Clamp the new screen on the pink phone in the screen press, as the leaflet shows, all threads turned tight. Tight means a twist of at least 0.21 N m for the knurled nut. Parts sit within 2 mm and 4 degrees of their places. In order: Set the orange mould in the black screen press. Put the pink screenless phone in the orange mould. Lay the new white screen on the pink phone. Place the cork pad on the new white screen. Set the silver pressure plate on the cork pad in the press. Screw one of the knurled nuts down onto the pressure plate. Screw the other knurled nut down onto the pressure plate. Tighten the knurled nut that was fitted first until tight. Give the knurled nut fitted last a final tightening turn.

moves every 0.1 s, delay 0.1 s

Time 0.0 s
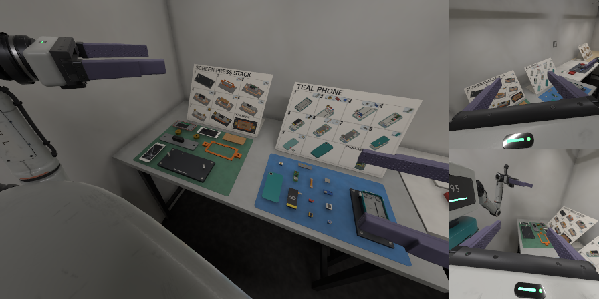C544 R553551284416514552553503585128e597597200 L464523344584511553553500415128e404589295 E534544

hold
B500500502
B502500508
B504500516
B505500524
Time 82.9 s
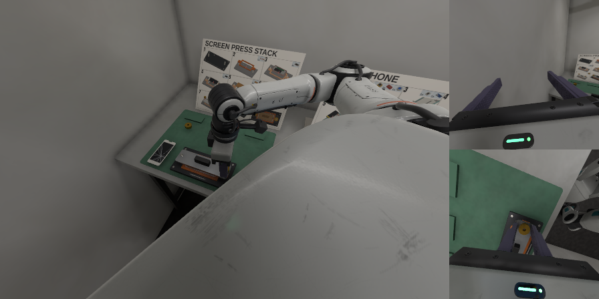C554 R504617316500600500492500400037e575551337 L382520221469511595595500531128e414586151 E458552

hold
R500500500500500500486
hold
hold
hold
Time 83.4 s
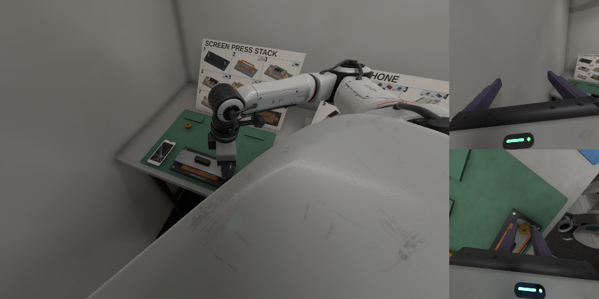C554 R504617316500600500504500400037e576551337 L382520221469511595595500531128e414586151 E458552

hold
hold
R500500500500502500500
R500500500500519500493
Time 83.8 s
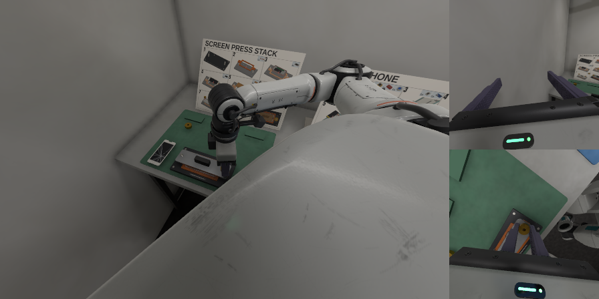C554 R504617315500600500504500400029e576551337 L382520221469511595595500531128e414586151 E458552

R500500501500540500504
R500500501500551500500
R500500501500554500500
R500500501500554500500
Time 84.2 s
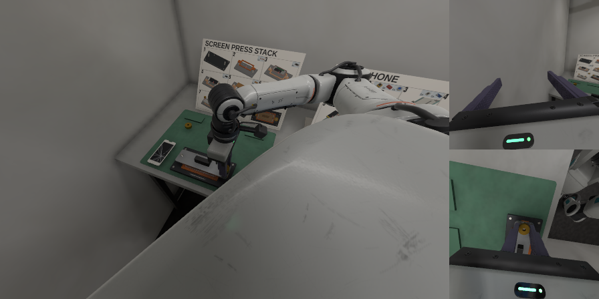C554 R504617315500600500446500416028e575553336 L382520221469511595595500531128e414586151 E458552

R500500501500554500500
R500500501500555500500
R500500501500555500500
R500500501500554500500
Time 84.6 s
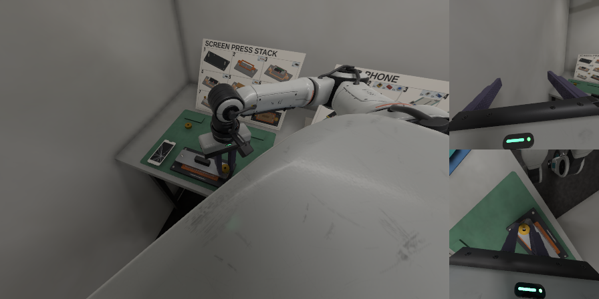C554 R504617315500600500401500483028e575555336 L382520221469511595595500531128e414586151 E458552

R500500501500554500500
R500500501501555500500
R500500501501555500500
R500500501500554501500
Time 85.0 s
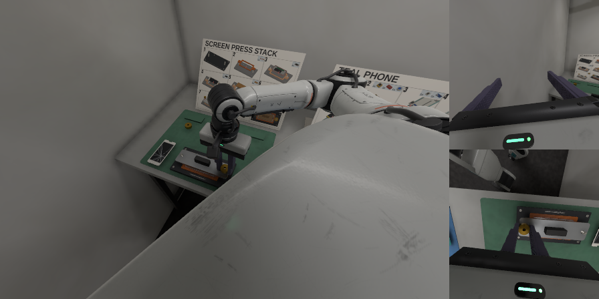C554 R503617315500600500415500552028e575557335 L382520221469511595595500531128e414586151 E458552

R500500501500554501500e502500499
R500500501501555500500
R500500501501555500500
R500500501501554500500
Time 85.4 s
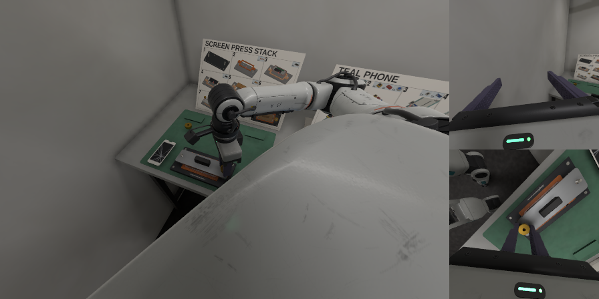C554 R503617316500600500492500600028e575559335 L382520221469511595595500531128e414586151 E458552

R500500500501554501500
R500500500501554501500
R500500500500554500500
R500500500500555500500
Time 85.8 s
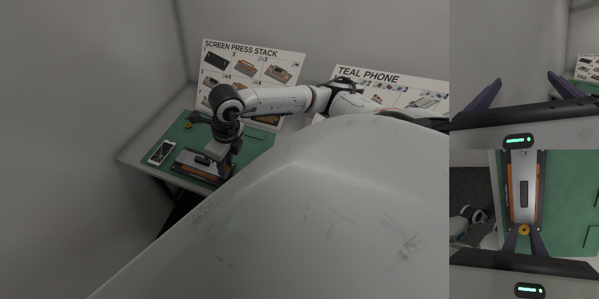C554 R503617315500600500567500574028e575561334 L382520221469511595595500531128e414586151 E458552

R500500500500555500500
R500500500500554500500
R500500500500554500500
R500500500500554500500e501503499
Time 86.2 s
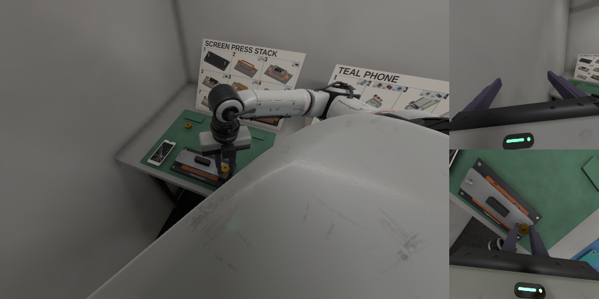C554 R503617315500600500599500510028e575563333 L382520221469511595595500531128e414586151 E458552

R500500500500554501500
R500500500500555501500
R500500500500553500500
R500500500500536500500
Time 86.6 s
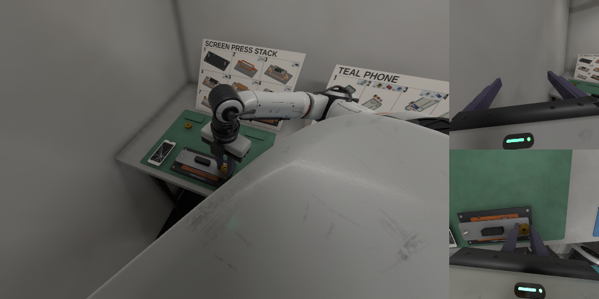C554 R504617316500600500568500426028e575566332 L382520221469511595595500531128e414586151 E458552

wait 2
R500500500500500500500
hold
R500500500500500500510
R500500500500500500509
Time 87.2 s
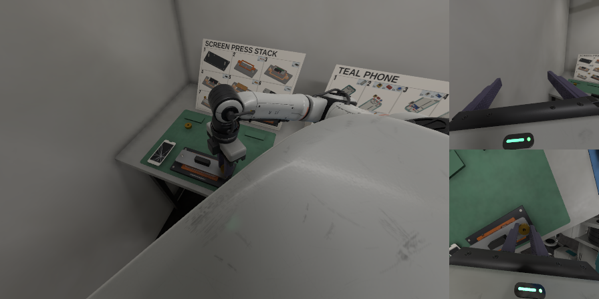C554 R504617316500600500550500413028e575567331 L382520221469511595595500531128e414586151 E458552

hold
hold
R500500500500498500500
R500500500500482500500
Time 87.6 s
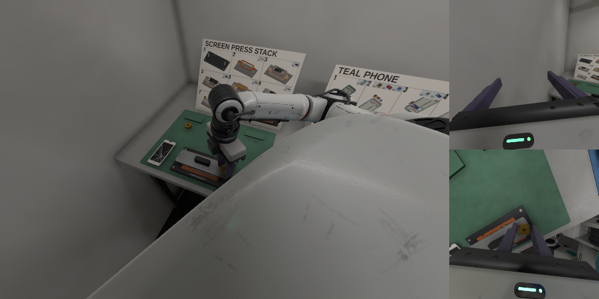C554 R504617316500600500550500413038e575567331 L382520221469511595595500531128e414586151 E458552

R500500500500460500500
R500500500500449500500
R500500500500447500500
R500500500500446500500
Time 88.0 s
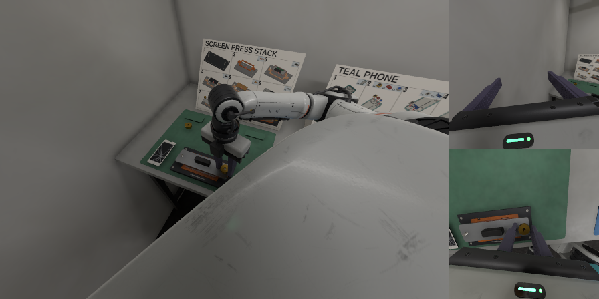C554 R504617316500600500590500457037e575564332 L382520221469511595595500531128e414586151 E458552

R500500500500446500500
R500500500500446500500
R500500500500446500500
R500500500500446500500
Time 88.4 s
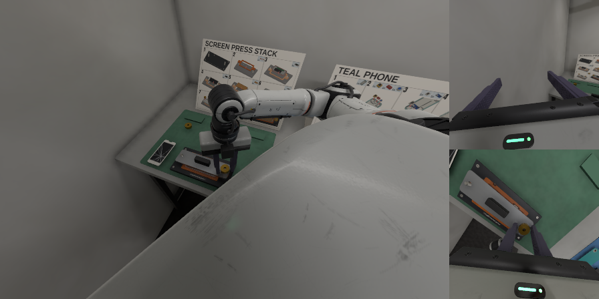C554 R503617315500600500593500537037e575562334 L382520221469511595595500531128e414586151 E458552

R500499500500446500500
R501500500500446500500
R500500500500446500500
R500500500500446500500
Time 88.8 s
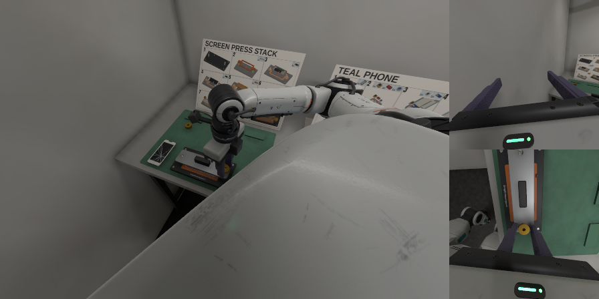C554 R504617316500600500545500589037e575560334 L382520221469511595595500531128e414586151 E458552

R500500500500447500500
R500500500500447500500
R500500500500446500500
R500500500500446499500
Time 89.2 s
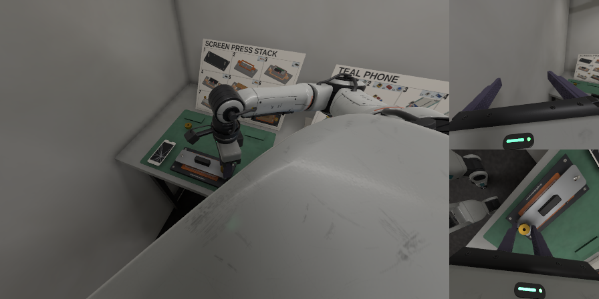C554 R504617316500600500466500594037e576558335 L382520221469511595595500531128e414586151 E458552

R500500500500446499500
R500500500500446500500
R500500501500446500500
R500500500500446500500e500493502
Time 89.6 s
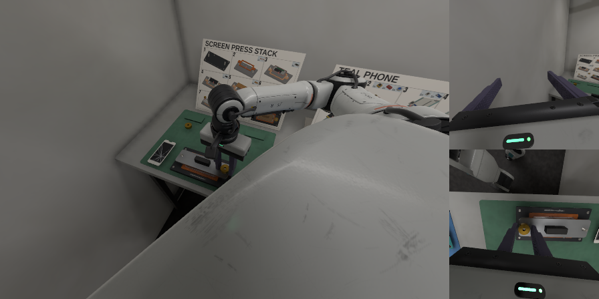C554 R504617315500600500408500539037e576556335 L382520221469511595595500531128e414586151 E458552

R500500500500447500500
R500499500500447499500
R500500500500446499500
R500500500500446500500
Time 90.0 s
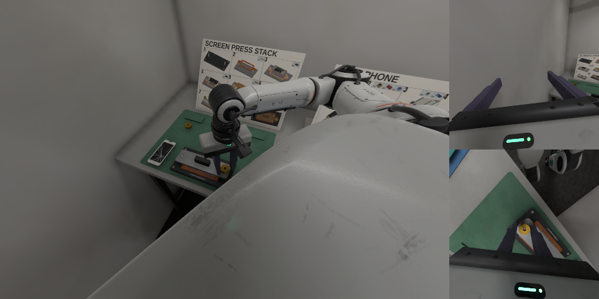C554 R504617316500600500409500459037e576554336 L382520221469511595595500531128e414586151 E458552

R500500500500446500500
R500500500500446500500
R500500500500448500500
R500500500500465500500
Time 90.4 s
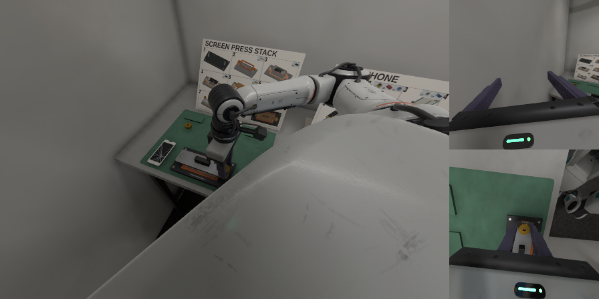C554 R503617316500600500468500405037e576553336 L382520221469511595595500531128e414586151 E458552

R500500500501486500500
hold
R500500500500500500486
hold
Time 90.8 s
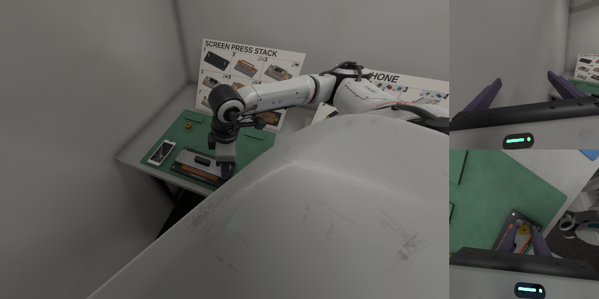C554 R504617315500600501500501400037e576552337 L382520221469511595595500531128e414586151 E458552

hold
hold
hold
hold
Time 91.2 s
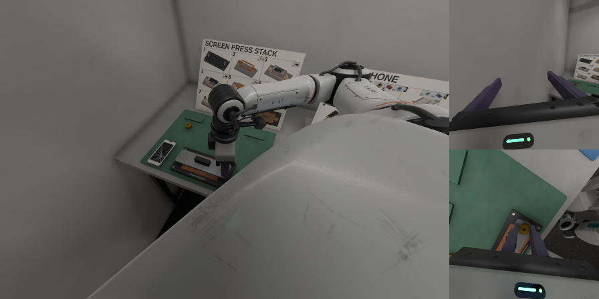C554 R504617315500600500500500400028e576552337 L382520221469511595595500531128e414586151 E458552

R500500501500502500500
R500500501500519500494
R500500500500540500500
R500500500500551500500
R500500500500553500500e499501500
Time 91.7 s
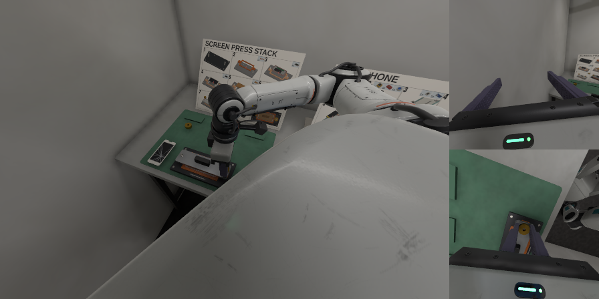C554 R504617316500600500460500408028e575553336 L382520221469511595595500531128e414586151 E458552

R500500501500554500500
R500500501500554500500
R500500501500554500500
R500500501500554501500
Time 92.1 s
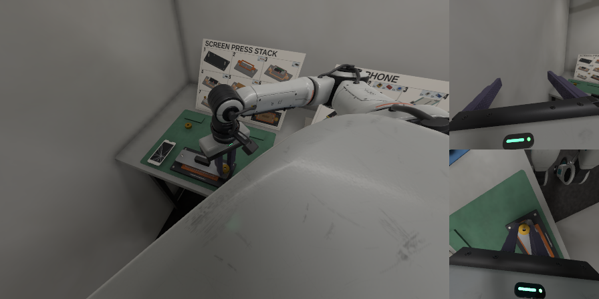C554 R504617316500600500410500457028e575554336 L382520221469511595595500531128e414586151 E458552

R500500501500554501500
R500500501500554501500
R500500501500554500500
R500500501500554500500
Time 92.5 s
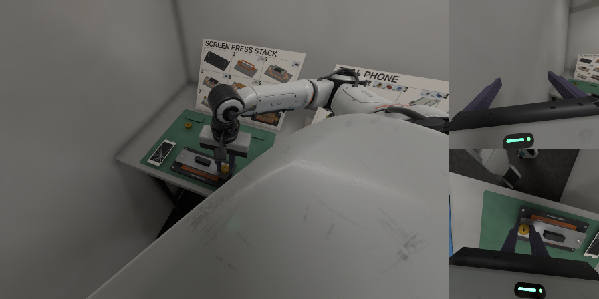C554 R504617315500600500411500546028e575557335 L382520221469511595595500531128e414586151 E458552

R500500501500554500500
R500500501501554500500
R500500501501554500500e501502500
R500500501500554501500
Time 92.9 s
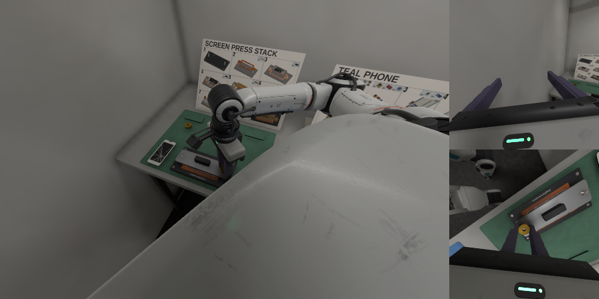C554 R503617316501600500473500596028e575558335 L382520221469511595595500531128e414586151 E458552

R500500501501554501500
R500500501501554500500
R500500500500554500500
R500500500500554500500
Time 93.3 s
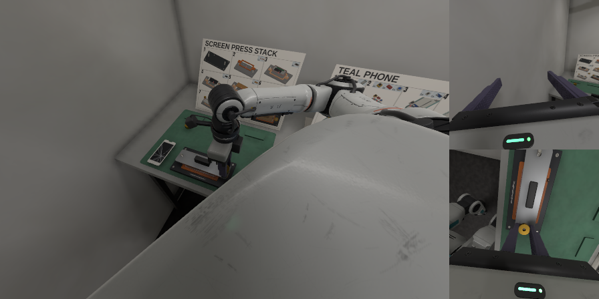C554 R503617316500600500552500585028e575560334 L382520221469511595595500531128e414586151 E458552

R500500500500554500500
R500500500500554500500
R500500500500554500500
R500500500500554500500
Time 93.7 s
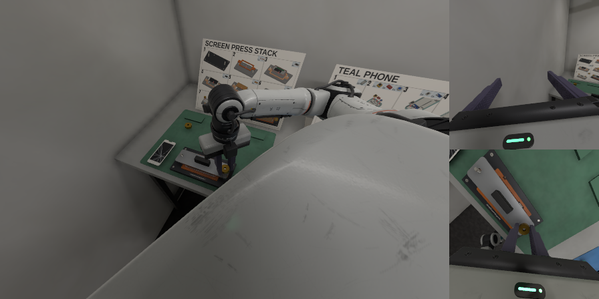C554 R503617315500600500598500519028e575563333 L382520221469511595595500531128e414586151 E458552

R500500500500554500500
R500500500500554500500e501503499
R500500500500554500500
R500500500500552500500
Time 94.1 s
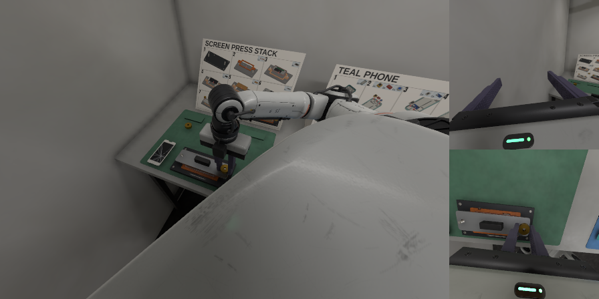C554 R504617316500600500586500450028e575565332 L382520221469511595595500531128e414586151 E458552

R500500500501535500500
R500500500501514500500
hold
hold
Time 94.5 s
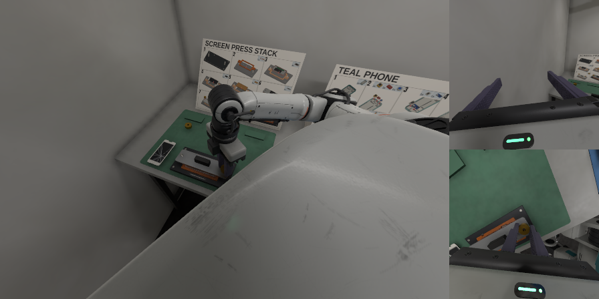C554 R504617315500600500550500413028e575567331 L382520221469511595595500531128e414586151 E458552

R500500500500500500514
hold
hold
hold
R500496500500500500508
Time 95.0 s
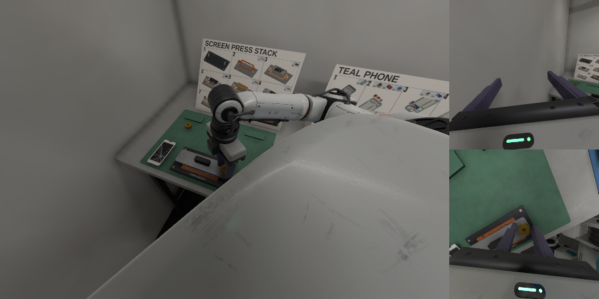C554 R504617316501600500550500413042e574567332 L382520221469511595595500531128e414586151 E458552

R500488500
R500480501
R499478502e496486508
R495481507500496500500e495481510
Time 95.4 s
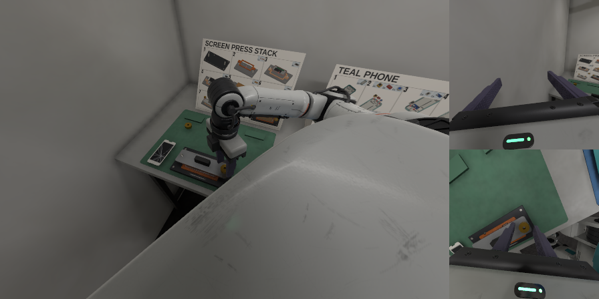C554 R503611316500600500550500413050e573563334 L382520221469511595595500531128e414586151 E458552

R490491515500487500500e494482509
R484499524500476500500e491488507
R478503533500466500500
R473503539500460500500
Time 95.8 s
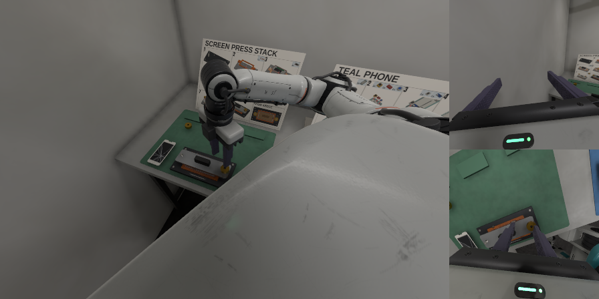C554 R498608324500600500571500429050e568558337 L382519221469511595595500531128e414586151 E458552

R471503542500457500500
R471503543501456501500
R471504543501456501500
R471504543501456501500
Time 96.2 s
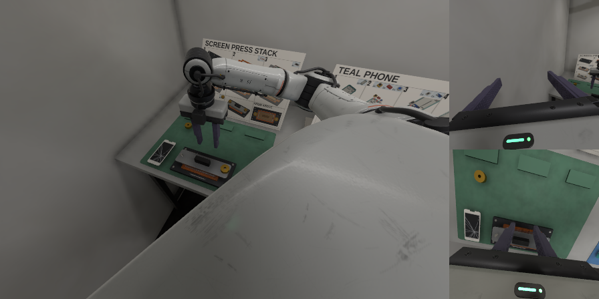C554 R486609342500600499599499487050e557557339 L382519221469511594595500531128e414586151 E458552

R470503544501455501500
R471503544501455501500
R471503543501456501500
R472506542502458501500
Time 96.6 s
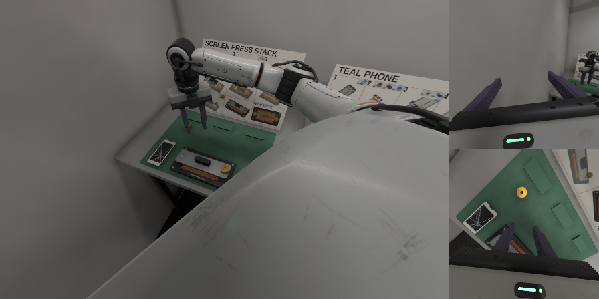C554 R475610359500600499589500545050e546554340 L382519221469511594595500531128e414586151 E458552

R473511539502464501500
R479516531502473500500
R488518518502486500500
R495516507
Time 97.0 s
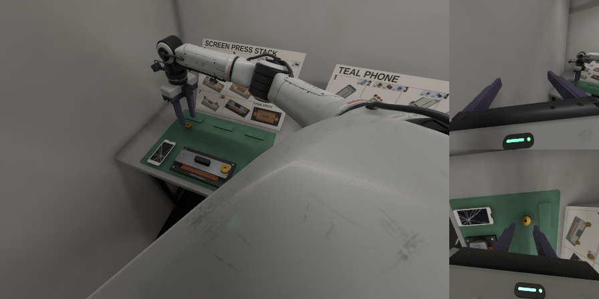C554 R463616376501600499552500585050e526550337 L382520221469511594595500531128e414586151 E458552

R499510502501500501500
hold
hold
hold
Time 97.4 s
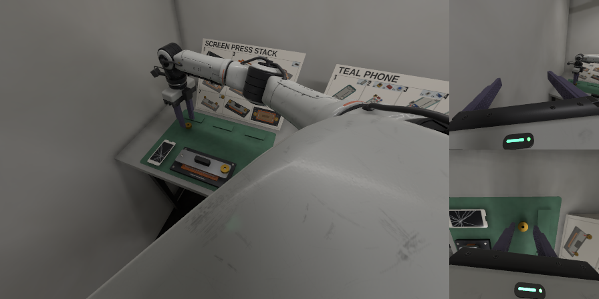C554 R463619377500600500551500586050e526551337 L382519221469511595595500531128e414586151 E458552

R500506498500501500492
R501512497
R501514498500500500500
R500511500
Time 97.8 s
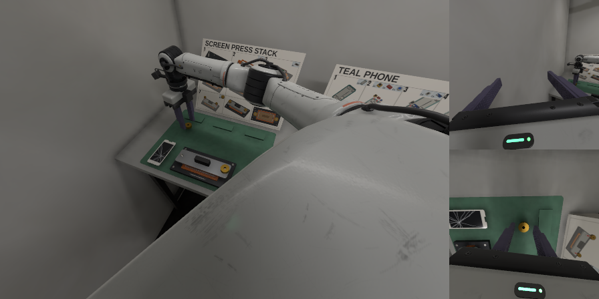C554 R463623376500600500552500586050e527553337 L382520221469511595595500531128e414586151 E458552

R500506500
R500502500
hold
hold
hold
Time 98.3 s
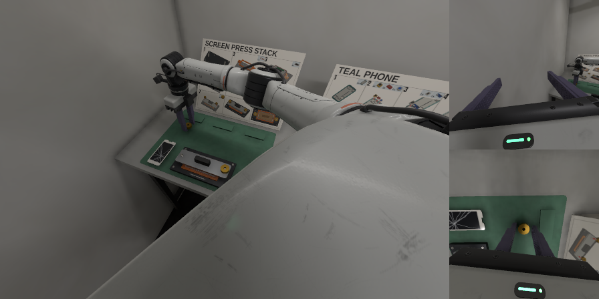C554 R463625376500600500552500586042e527554336 L382520221469511595595500531128e414586151 E458552

hold
R500500500500500500460
R500500500500500500460
R500500500500500500460
R500500500500500500468
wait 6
R500490500500483500500
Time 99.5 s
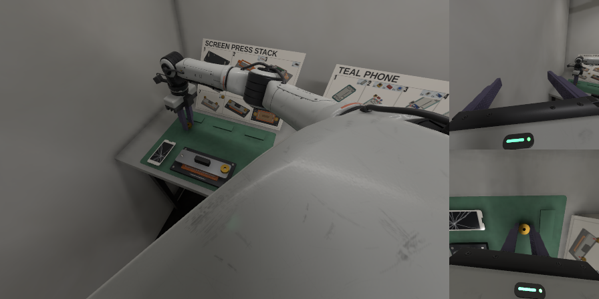C554 R463625376500600500552500586029e527554336 L382519221469511595595500531128e414586151 E458552

R500480500500465500500
R500474500500457500500
R500474498500456500500
R500475495500455500500
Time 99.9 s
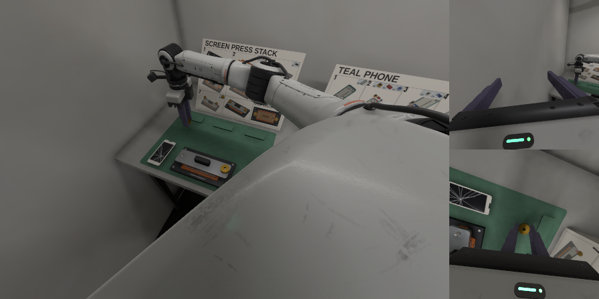C554 R463618376500600501511500599029e528550338 L382519221469511595595500531128e414586151 E458552

R500478490500454499500
R500484483500454499500
R501492477499454499500
R501498475499454499500
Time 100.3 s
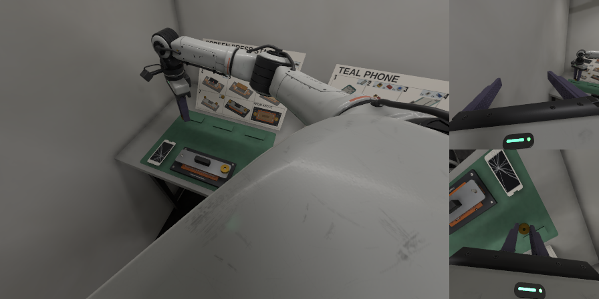C554 R463608372500600501445499583029e531546340 L382520221469511595595500531128e414586151 E458552

R501500474499455500500
R501501473500455500500
R501501473500454499500
R501501473499454499500
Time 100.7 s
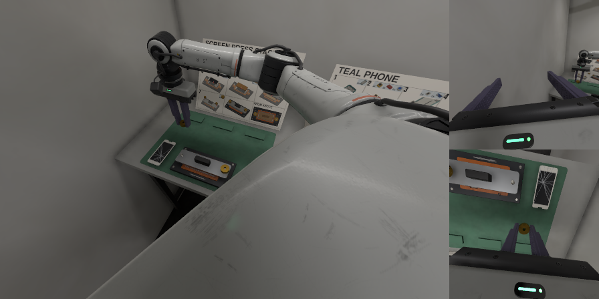C554 R463608359500600501402499519029e537546341 L382519221469511595595500531128e414586151 E458552

R501501474499455500500
R501501474500455500500
R501501473500454499500
R500501473500454499500
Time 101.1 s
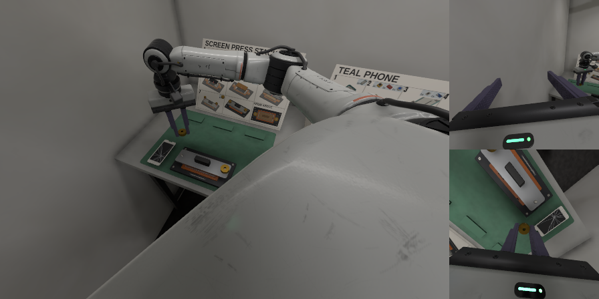C554 R464609347500600501413500451029e539546341 L382519221469511595595500531128e414586151 E458552

R500501474500454500500
R501501474499454500500
R501502475499457499500
R500507482500470500500
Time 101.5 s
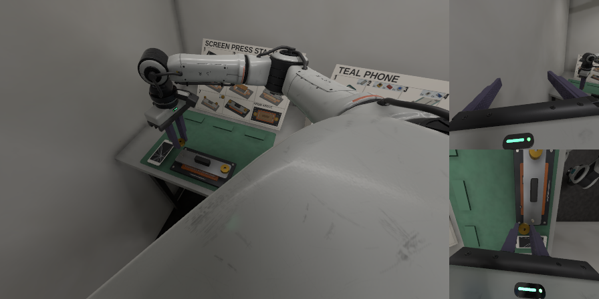C554 R464609337500600500457500410029e539546341 L382519221469511595595500531128e414586151 E458552

R500511489500484500500
R501509495500493500500
R500503499
hold
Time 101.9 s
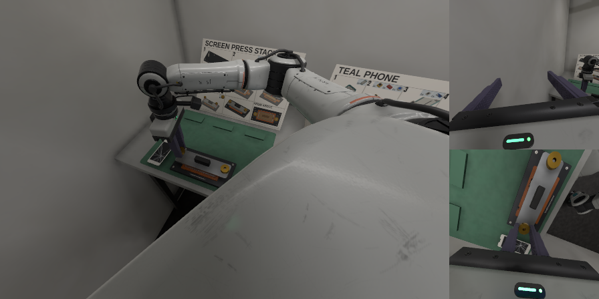C554 R464613331500600500487500401029e539548341 L382519221469511595595500531128e414586151 E458552

hold
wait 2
R499501500
R499503500
R500505499
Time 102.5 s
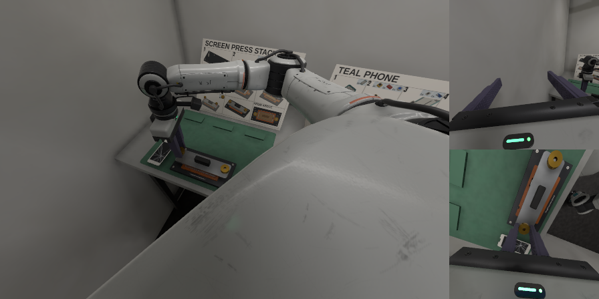C554 R464613332500600500487500401029e539548341 L382519221469511595595500531128e414586151 E458552

R500505499
R500505500
R500505500
hold
